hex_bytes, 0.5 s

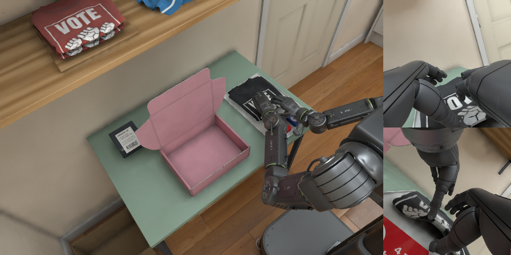R 270 1031 780, -43 74 51, -48 -67 57, 59, tips 13 4 105, 18 75 106, 3 76 105, -10 76 102, -24 78 91. L 227 1006 800, 17 77 62, 46 49 -74, 81, tips 13 11 103, 18 -89 104, 3 -90 105, -11 -90 102, -24 -88 86. Base. Camera 1875, -9 82 56, 99 11 0

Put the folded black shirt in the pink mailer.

7F78E88D280277C897426800800800800800800800800800800800800800800800800800800800800800000800800800800800800800800800800800800800800800800800800
